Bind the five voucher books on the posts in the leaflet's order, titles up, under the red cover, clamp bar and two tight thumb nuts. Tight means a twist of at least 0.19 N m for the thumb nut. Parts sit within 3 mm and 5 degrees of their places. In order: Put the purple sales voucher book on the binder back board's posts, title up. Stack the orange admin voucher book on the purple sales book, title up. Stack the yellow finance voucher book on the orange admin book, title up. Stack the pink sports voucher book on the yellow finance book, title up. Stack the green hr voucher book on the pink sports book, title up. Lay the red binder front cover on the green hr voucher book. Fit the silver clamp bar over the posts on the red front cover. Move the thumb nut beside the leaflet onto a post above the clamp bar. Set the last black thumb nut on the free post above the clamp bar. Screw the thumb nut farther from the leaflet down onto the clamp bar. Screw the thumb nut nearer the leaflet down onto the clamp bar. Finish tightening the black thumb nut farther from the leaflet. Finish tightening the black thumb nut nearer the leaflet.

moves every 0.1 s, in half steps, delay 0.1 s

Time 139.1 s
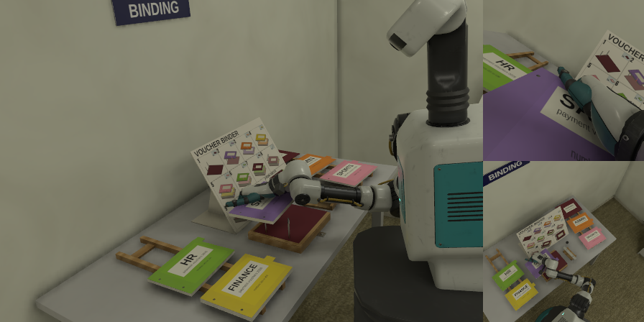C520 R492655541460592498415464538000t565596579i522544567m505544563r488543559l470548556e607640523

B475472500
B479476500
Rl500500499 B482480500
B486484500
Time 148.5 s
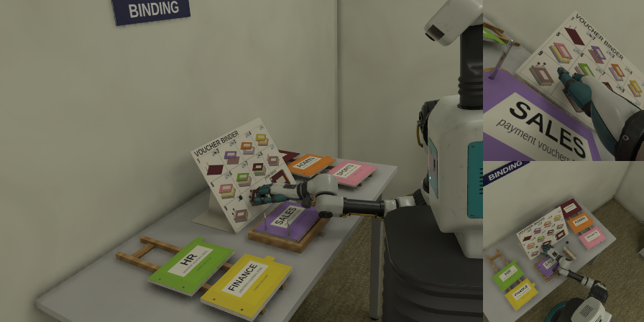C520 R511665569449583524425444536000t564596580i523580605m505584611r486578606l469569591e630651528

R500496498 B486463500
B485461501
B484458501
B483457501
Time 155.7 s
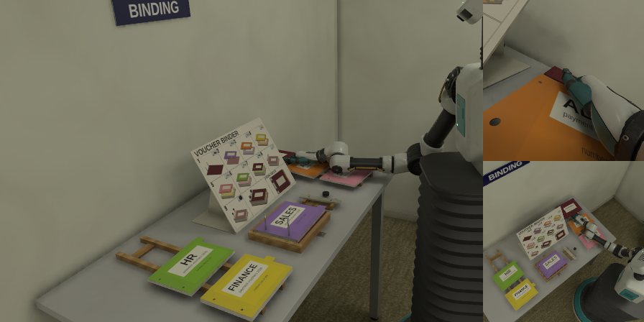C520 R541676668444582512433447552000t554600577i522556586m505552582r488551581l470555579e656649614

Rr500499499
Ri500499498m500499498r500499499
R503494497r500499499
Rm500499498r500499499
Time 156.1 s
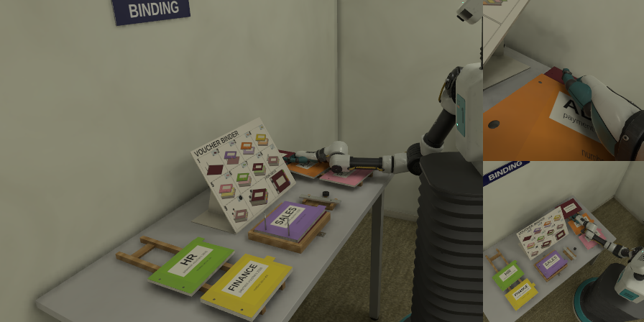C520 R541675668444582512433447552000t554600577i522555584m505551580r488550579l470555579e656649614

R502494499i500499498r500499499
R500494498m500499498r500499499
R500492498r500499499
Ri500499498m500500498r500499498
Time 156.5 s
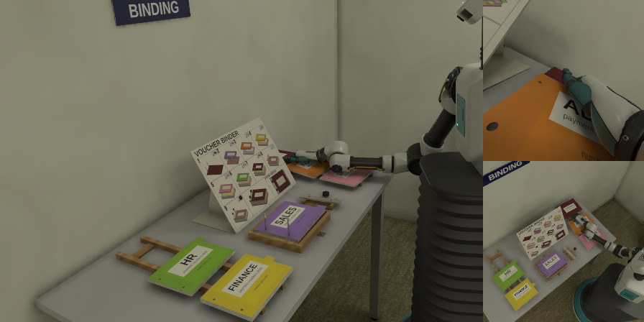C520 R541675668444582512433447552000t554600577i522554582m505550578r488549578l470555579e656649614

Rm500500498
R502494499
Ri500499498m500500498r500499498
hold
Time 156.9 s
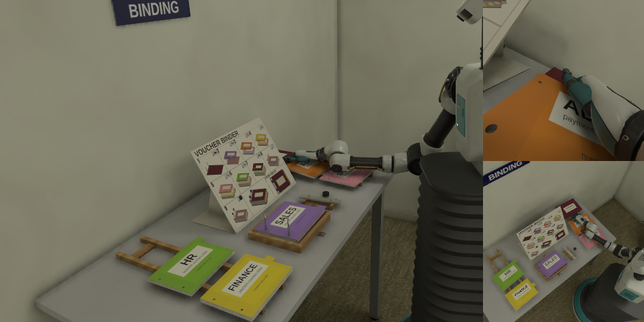C520 R541674668444582512433447552000t554600577i522553581m505550576r488548576l470555579e656649614

R501494496m500500498
R501492496i500499498r500500499
Rm500500498r500500499
Rr500500499
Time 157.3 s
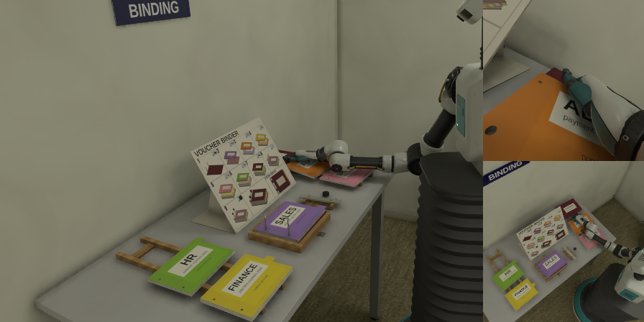C520 R541674668444582512433447552000t554600577i522552579m505550574r488547575l470555579e656649614

R502494499i500499498m500500498r500500499
Rm500500499r500500499l501499498
R502492499i500499498m500500499r500500498l501498498
Ri500499498m500500498
Ri500499497m500500497r500500498l500499499
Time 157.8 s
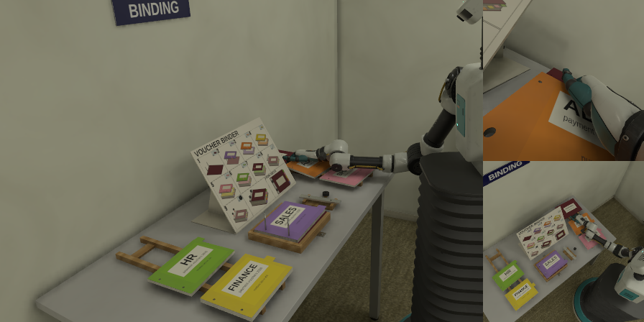C520 R541674668444582512433447552000t554600577i522551576m505550572r488547572l471553577e656649615

R500494498r500500498l500499499
Ri500499497m500500497r500500498
Rr500500498l500499499
Ri500499497m500500497r500500498
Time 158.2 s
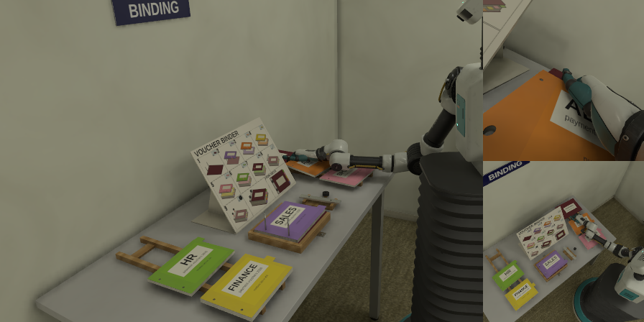C520 R541673668444582512433447552000t554600577i522550573m505550569r488547570l471552576e656649615

Rr500500498l500499499
Ri500500498r500500498
Rt502499501i500500498m500500497r500500498l500499499
Rt504498501m500500499l500499498
Rt507497502i500500498m500500498r500500499
Rt509496502i500500498r500500498l500499498
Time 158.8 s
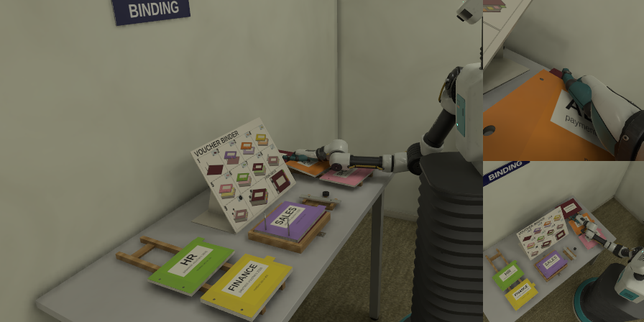C520 R541673668444582512433447552000t555600578i522549571m505549567r488548567l471551575e656649615

Rl500499498
Ri500500497m500500497r500500498
Rr500500498
Rl500499499
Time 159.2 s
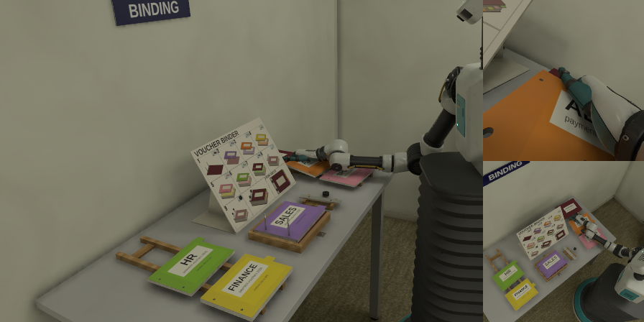C520 R541673668444582512433447552000t563597579i522548570m505548566r488548565l471550572e656649615

R503494497l500499498
R500488498499500498500m500500499
R500480498497500495500i501500498m500500497r500500498
R500470500498498491500m500500499r500500499l500499499
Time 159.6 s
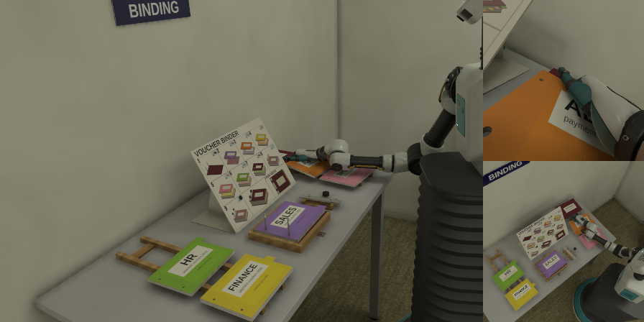C520 R541673668444582512433447552000t563597579i522548569m505547565r488548563l471549570e656649615

R502464499496494489500
R506448493495488485500i500500498m500501498r500500499l500499498
R513440479494484480500m500501498
R532446452495486485500i500500496m500501496r500500497
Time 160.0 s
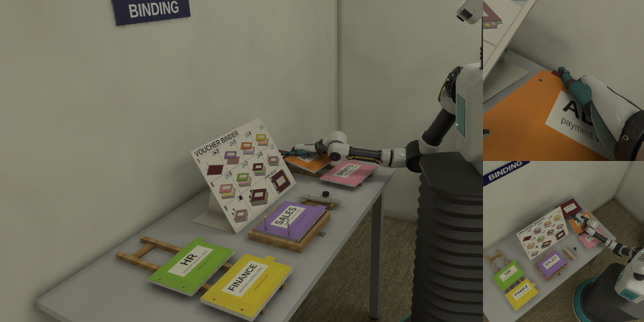C520 R541667668450586508427453551000t564597579i523547569m505547565r488548562l471548569e655647618

R550462428498492489500l500500498
R564474414498496493500
R565474411498496493500i500500496m500501496r500501497
R562478414498496493500l500500498
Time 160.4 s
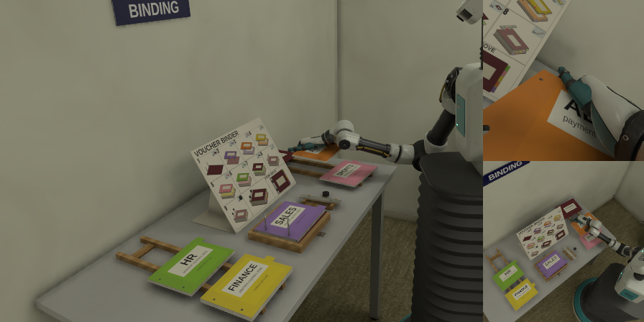C520 R550659655456590503421460546000t564597579i523547567m505547563r488547560l471548567e664649619

R555478423
R543484442497498495500m500501496r499501497
R528490461i500500496l500500499
R513494480l500500499
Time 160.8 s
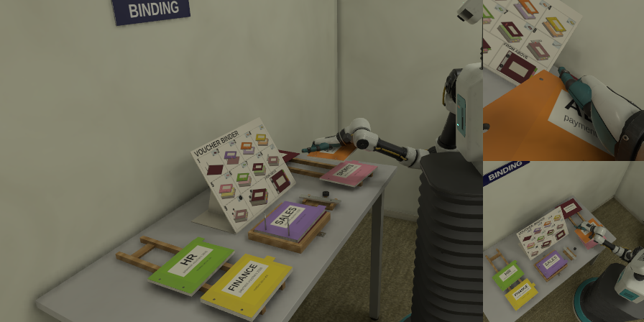C520 R562655640459591501419463545000t564597578i522546566m505546562r488547559l470548565e673652611

Rm500501496r500501497l500500499
Rl500500499
Rl500500499
R500496498500498498500r500501497l500500499
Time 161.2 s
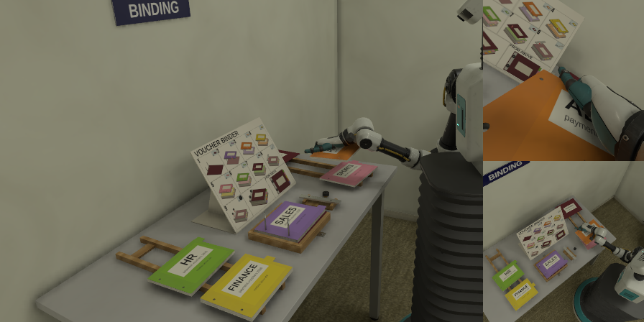C520 R563655638460592501418464545000t564597578i522546565m505546562r487546558l470548563e674653610

Rl500500499
Rl500500499
Rl500500499 B501502500
Rl500500499 B503508500
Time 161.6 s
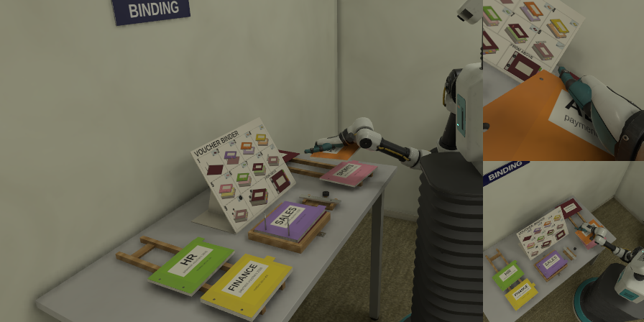C520 R563655638460592500418464544000t564597578i522546565m505546562r487546558l470548562e674653610

Rl500500499 B506517500
R498494493l500500499 B510527500
Rl500500499 B514536500
Rl500500499 B517543500
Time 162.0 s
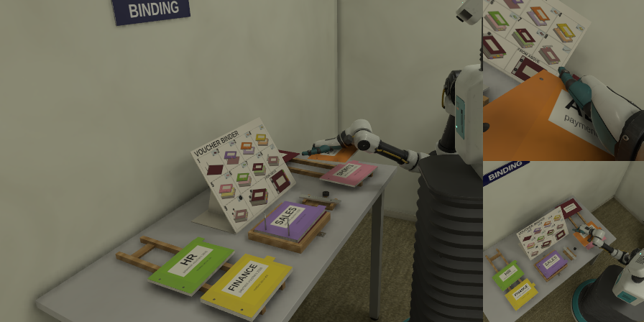C520 R559655630460592500418464544000t564597578i522546565m505546562r487546558l470548561e670653604

Rl500500499 B519550501
Rl500500499 B521556501
Rl500500499 B523561500
Rl500500499 B524564500
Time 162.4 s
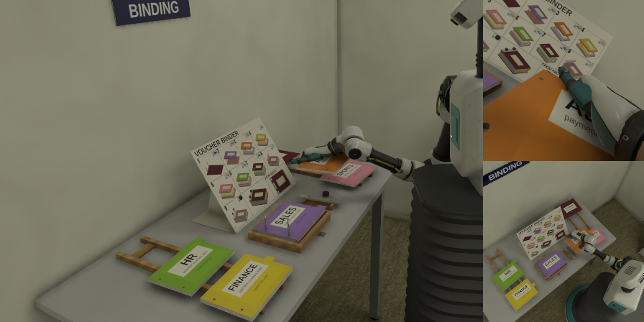C520 R546655611460592500418464544000t564597578i522546565m505546562r487546558l470548560e658653585

Rl500500499 B524565501
Rl500500499 B525567501
Rl500500499 B525565500
Rl500500499 B524563500
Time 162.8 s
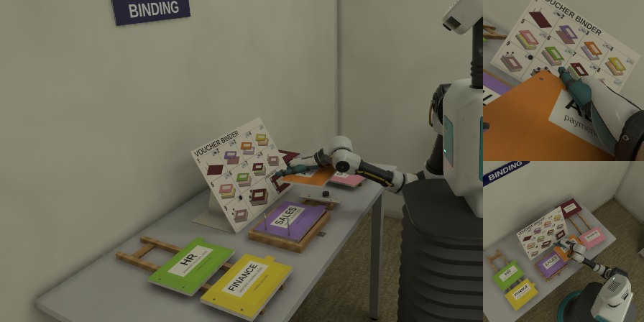C520 R530655585460592500418464544000t564597578i522546565m505546562r487546558l470548559e642653561

Rl500500499 B523560500
Rl500500499 B521555500
Rl500500499 B519550500
Rl500500499 B516542501
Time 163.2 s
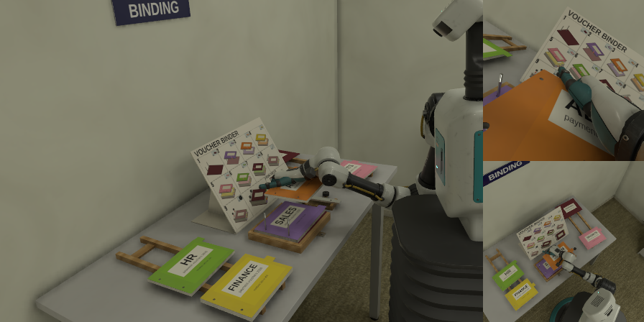C520 R515655563460592500418464544000t564597578i522546565m505546562r487546558l470548557e627653538

Rl500500499 B513534501
Rl500500499 B509525500
B506516500
Rl500500499 B503508500
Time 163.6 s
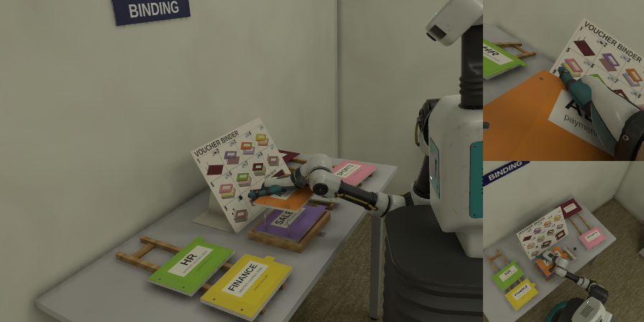C520 R507655551460592500418464544000t564597578i522546565m505546562r487546558l470548557e619653525

hold
Rl500500499
hold
Rl500500499
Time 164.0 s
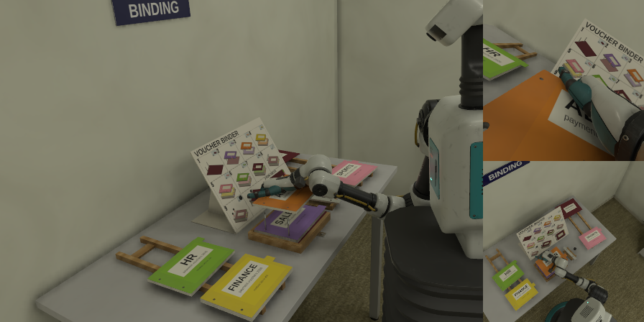C520 R507655550460592500418464544000t564597578i522546565m505546562r487546558l470548556e618653523

hold
Rm500501496l500500499
hold
Rl500500499
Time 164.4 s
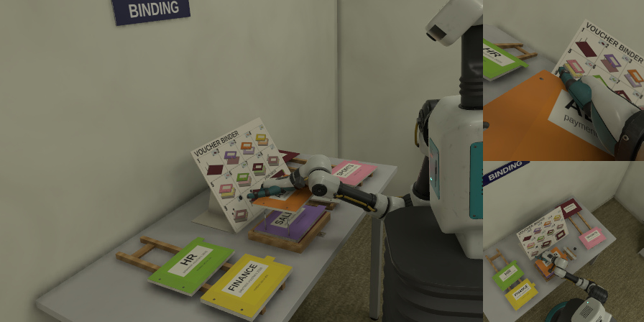C520 R507655550460592500418464544000t564597578i522546565m505545562r487546558l470547556e617653523

Rr500501497
Rl500500499
R500498498
R500502500l500500499
R500504502502500500500
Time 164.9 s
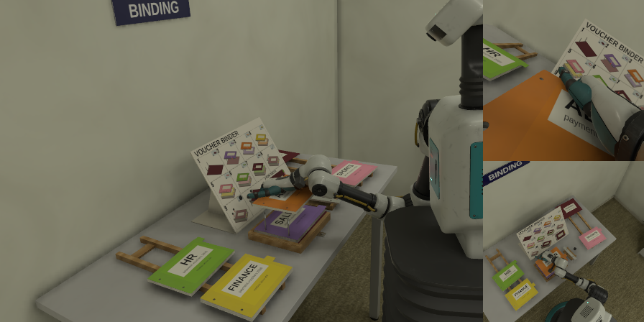C520 R507655550460592500418464544000t564597578i522545565m505545562r487545558l470547555e617653523

R501506504501498502500l500500499
R501506504501498502500
R501506504l500500499
R500506502502500500500
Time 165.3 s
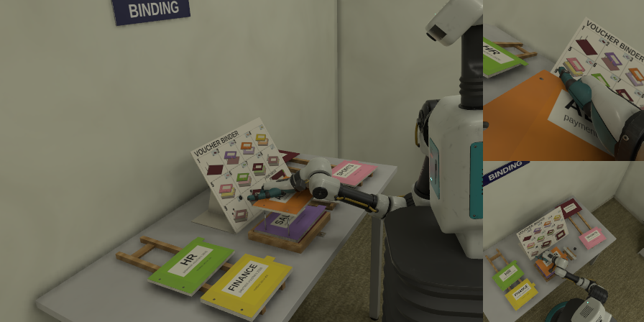C520 R507657551458591501418462543000t564597578i522545565m505545562r487545558l471547555e619653524

R500506502502500500500
R500508502501498502500l500500499
R500506502
R502506500
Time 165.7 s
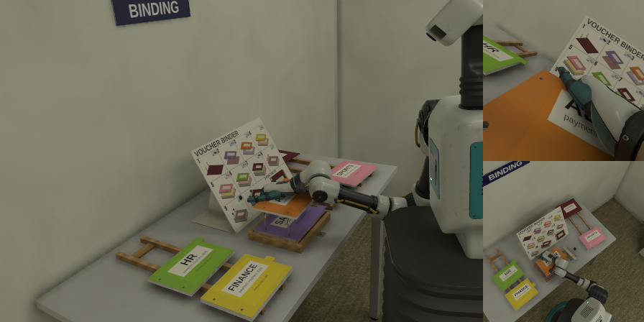C520 R506660552457590501418461542000t564597578i522545565m505545562r487545558l471546554e620653524

R502504499l500500499
R500506498i500500496
R500506498
R500506498l500500499
